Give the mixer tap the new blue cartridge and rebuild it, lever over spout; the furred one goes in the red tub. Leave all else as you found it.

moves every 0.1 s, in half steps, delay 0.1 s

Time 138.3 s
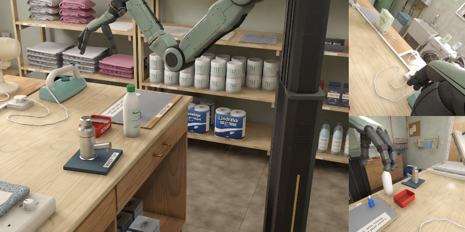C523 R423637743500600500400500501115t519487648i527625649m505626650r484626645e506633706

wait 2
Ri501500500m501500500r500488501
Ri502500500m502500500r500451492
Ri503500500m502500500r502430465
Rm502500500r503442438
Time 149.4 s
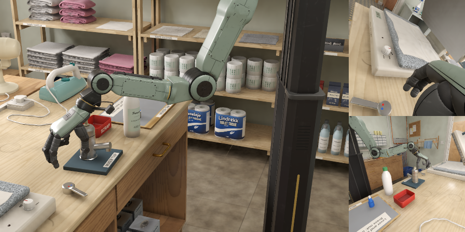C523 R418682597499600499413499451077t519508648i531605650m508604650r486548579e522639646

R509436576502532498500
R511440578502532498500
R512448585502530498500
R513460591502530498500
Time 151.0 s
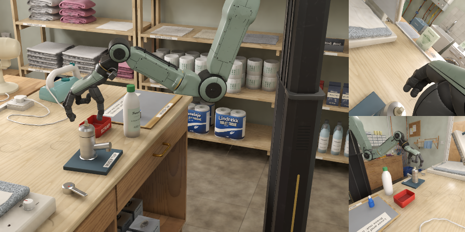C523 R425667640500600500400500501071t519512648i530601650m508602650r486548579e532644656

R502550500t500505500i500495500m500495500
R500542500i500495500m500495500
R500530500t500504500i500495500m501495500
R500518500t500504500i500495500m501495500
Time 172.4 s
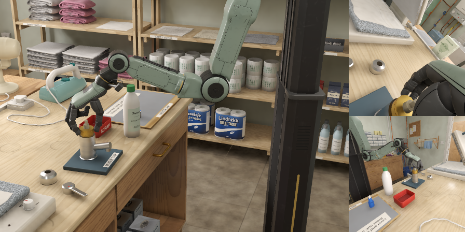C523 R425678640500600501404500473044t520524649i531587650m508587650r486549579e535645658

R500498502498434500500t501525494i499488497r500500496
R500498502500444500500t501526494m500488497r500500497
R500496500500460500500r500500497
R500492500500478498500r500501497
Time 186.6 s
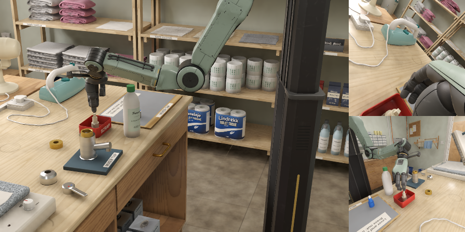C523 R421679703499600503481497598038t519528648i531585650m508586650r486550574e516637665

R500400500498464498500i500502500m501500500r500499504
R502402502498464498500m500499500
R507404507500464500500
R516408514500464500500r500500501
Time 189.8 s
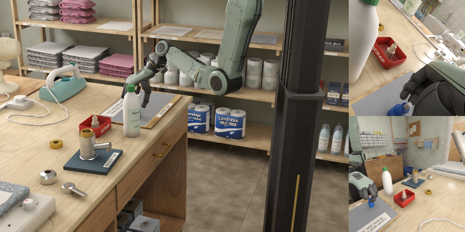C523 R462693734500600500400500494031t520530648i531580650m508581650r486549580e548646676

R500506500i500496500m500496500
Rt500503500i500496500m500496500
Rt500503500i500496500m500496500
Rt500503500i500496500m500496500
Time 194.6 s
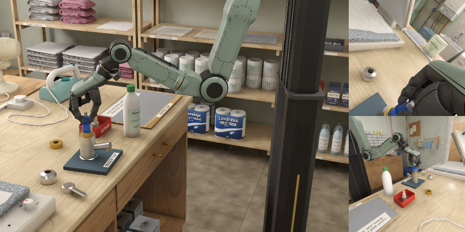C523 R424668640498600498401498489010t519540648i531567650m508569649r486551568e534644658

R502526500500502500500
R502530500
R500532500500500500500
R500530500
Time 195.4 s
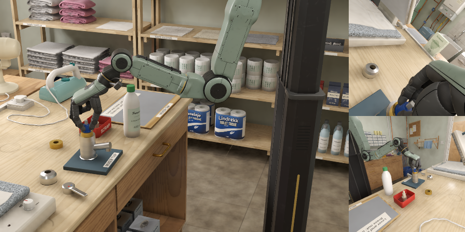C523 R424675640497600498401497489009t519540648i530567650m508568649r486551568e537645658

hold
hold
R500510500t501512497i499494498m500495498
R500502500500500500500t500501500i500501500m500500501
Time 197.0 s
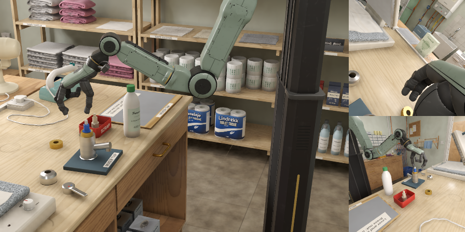C523 R413664649498600498400498494057t519517648i531593650m508593649r486548579e525641659

R436548549502508500500i500508500
R443560546502508500500t500497500
R448570541502508500500
R450574539502508500500
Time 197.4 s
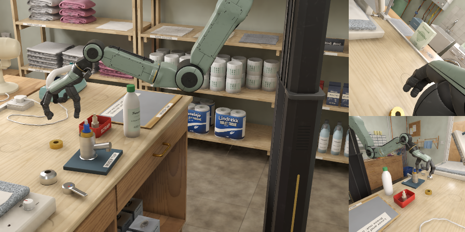C523 R399674660500600498400500500075t519509648i531603650m508602649r486549579e514636662

R454578536502508500500
R461576531502508502500
R479568517502506502500
R493554505502504502500
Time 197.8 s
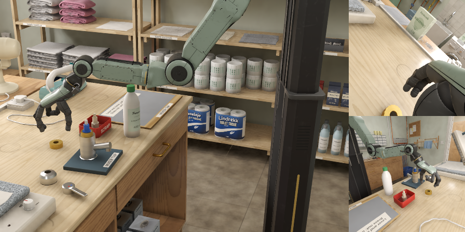C523 R389691668501600499400501505075t519509648i531603650m508602649r486549579e506632665

R500530500
hold
hold
hold
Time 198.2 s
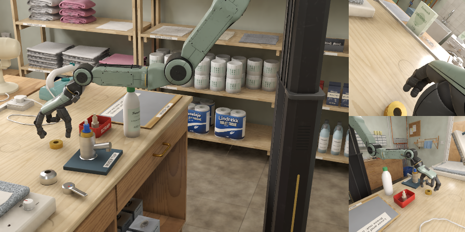C523 R389697668500600500400500507075t519509648i531603650m508602649r486549579e505631665

R500510500t501503500i500498500m500499500
R500520500t501507500i500494500m500495500
R500526500
R500528500t500505500i500495500m500496500
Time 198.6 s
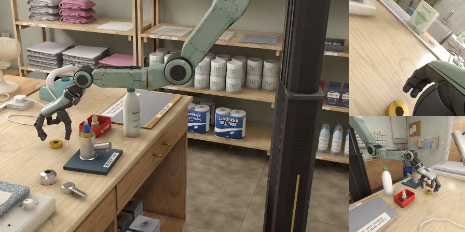C523 R389699668500600500400500507067t520513648i531599650m508599649r486549579e505631665

R502528500t500504500i500495500m500496500
R502524500t500504500i500495500m500496500
R500518500t500504500i500495500m500496500
R500510500t500504500i500495500m501496500
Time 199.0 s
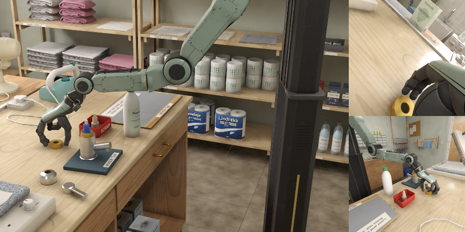C523 R389705668500600500400500507056t520519648i531593650m508594649r486549579e504630665

R500504500t499504500i500495500m501496500
Ri500495500m500496500
Rt500504500i500495500m500496500
Rt500504500i500495500m500496500
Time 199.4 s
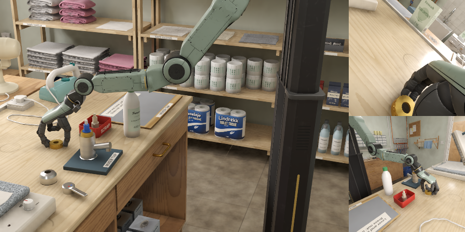C523 R389706668500600500400500507048t519521649i531587650m508589649r486549579e503630665

Rt500504500i499500500m500496501
Rt500499500i500501500m500496501
Rt500505500i500497500m500499500
R502502500t501515498i499492499m500495498r500500498
R502490498500496498500t502525495i499488498m499491497r500500496
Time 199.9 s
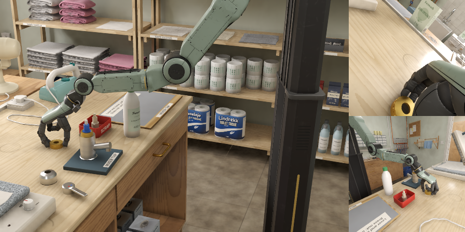C523 R389706668500600500400500507046t519521649i531586650m508586650r486549579e503630665

R500472500500490500500t502527494i498487497m499489496
R500452500500480500500t502527494i498485497m499487496r500500497
R504442499500470500500i498484496m500487496r500500497
R507438495500464500500r500500497
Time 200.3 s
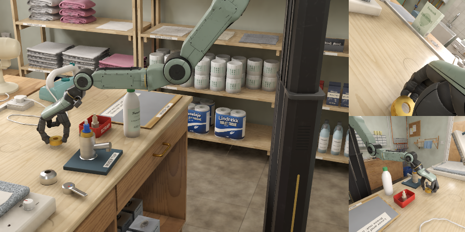C523 R389700668500600500400500498042t520524649i531585650m507585650r486549575e504631666

R514440490500464500500r500501497
R518442484500464500500r500501497
R523446481498464498500
R525446479498464498500r500501497
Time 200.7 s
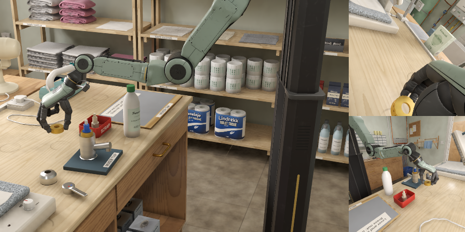C523 R392687666499600501404500471042t520524649i531584650m508585649r486549571e505631668

R527448478498464500500
R530452476498464498500
R532452476500464498500t501527493r500501499
R532454474500464498500
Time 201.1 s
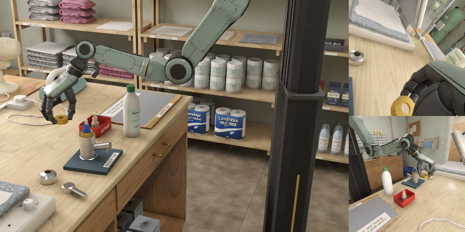C523 R398676661500600500416500446042t520524649i531584650m508585649r486550568e506631669

R535458471498464498500
R539462469498464498500
R541466468500464500500
R544476464500464498500
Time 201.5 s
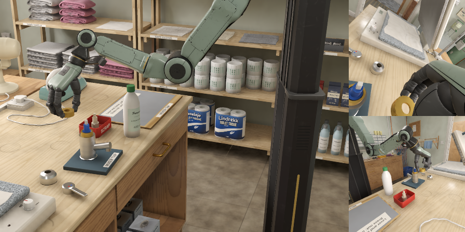C523 R406667655500600500433500425042t519524649i531584650m508585650r486551568e505631669

R546484462498464498500
R548492462498464498500
R548496462498464498500
R546498464500466498500
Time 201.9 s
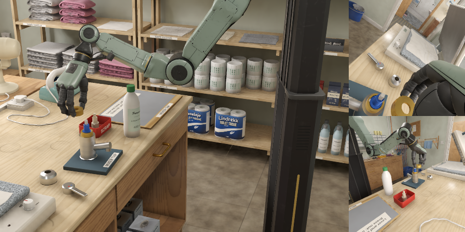C523 R416663647499600500456500410042t519524649i531584650m508585650r486551568e507632667

R541500468500470498500
R525500479498482498500
hold
hold
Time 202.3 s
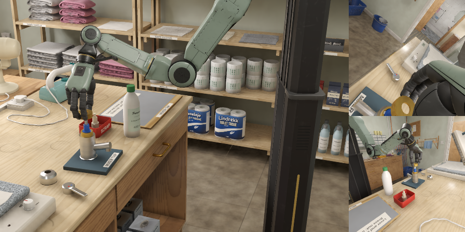C523 R425663640500600500476500403042t519524649i531584650m508585650r486551568e508633665

hold
R500516500
R500534498500500498500
R500540498
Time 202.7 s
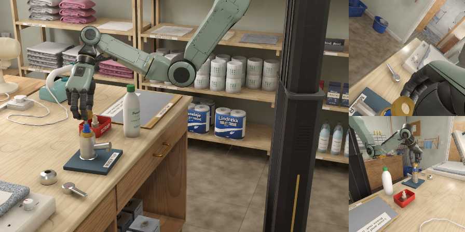C523 R424664640500600500476500403042t519524649i531584650m508585650r486551568e508633665

R500538498500500498500
R502530500
R502522500
R500518500t503527493
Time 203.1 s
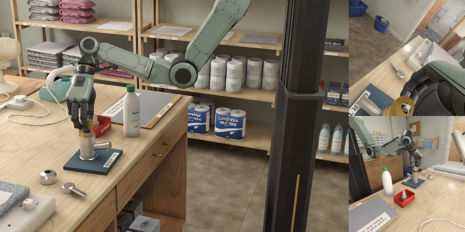C523 R425672640502600500476500403042t519524649i531584650m508585650r486551568e509634665

R500520500
R500520500
R500516500
R500508500500502502500
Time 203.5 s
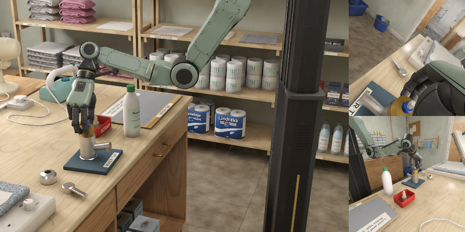C523 R425677640502600500476500403042t519524649i531584650m508585650r486551568e510634665

R502502502500506502500
R502504502500510500500
R500504502500516500500
R500502502502526500500
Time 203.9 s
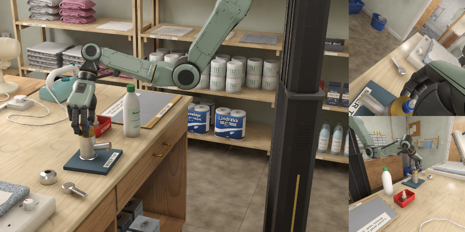C523 R425678640501600499472500404042t519524649i531584650m508585649r486551568e512635665

R500502502502536500500
R502504502502550502500
R502504502502564502500
R502502502500570500500
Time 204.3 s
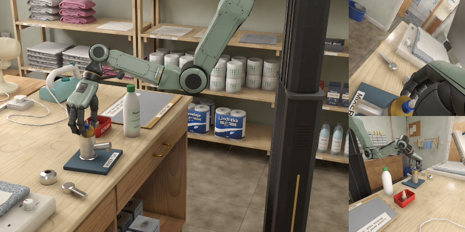C523 R424678640500600500447500415042t519524649i531584650m508585649r486551568e520639663

R502504502500570500500
R502504502502562500500
R502502502502548500500
R502502502500530500500
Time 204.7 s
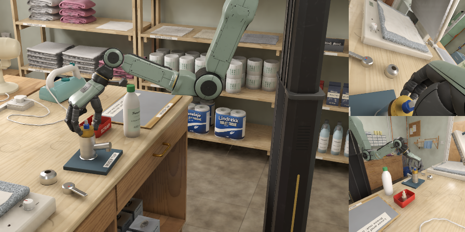C523 R424678640500600500412500452042t519524649i531584650m508585650r486551568e531643660

R502502502500514500500
hold
hold
R502504502502496498500t502519497i498489498m500491498
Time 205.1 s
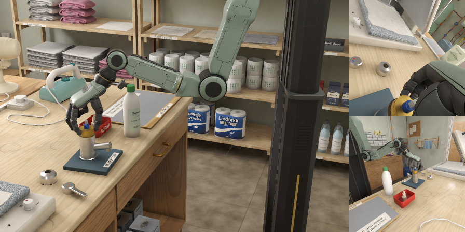C523 R424678640500600500407500464042t519524649i531584650m508585650r486551568e534644660

R502504502500490498500t501505499i500497499m500497499
R502502502500486500500t499500500i500501500m500501500
R502502502500482500500t499500500
R502504500500466498500t499499500m500501500
